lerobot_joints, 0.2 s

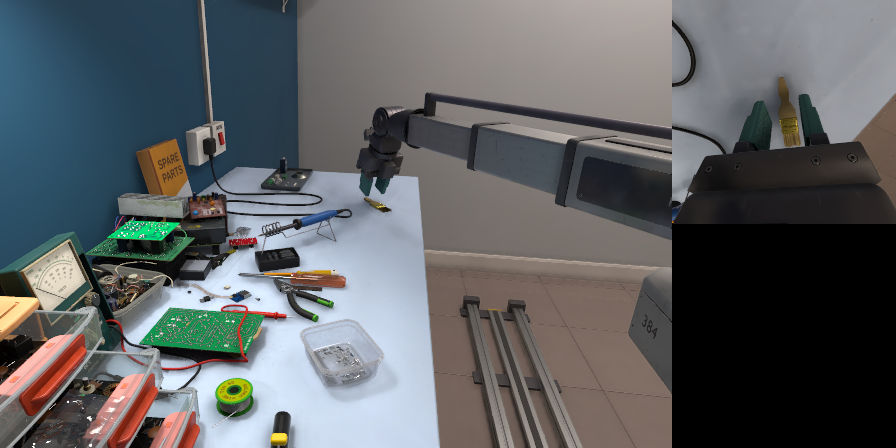R joints 52 165 165 -1 -70 3, 540 -623 44, 20 -27 -94, -81 -59 0, 36. Torso joints 497. Camera 464 497 378, 14 -92 -36, -99 -16 2
{"j1.pos": 51.6, "j2.pos": 165.5, "j3.pos": 165.5, "j4.pos": -0.9, "j5.pos": -70.3, "j6.pos": 2.5, "grip.pos": 38, "t1.pos": 496.7}

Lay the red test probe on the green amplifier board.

{"j1.pos": 51.6, "j2.pos": 164.6, "j3.pos": 164.6, "j4.pos": -0.9, "j5.pos": -69.7, "j6.pos": 2.6, "grip.pos": 38, "t1.pos": 524.8}
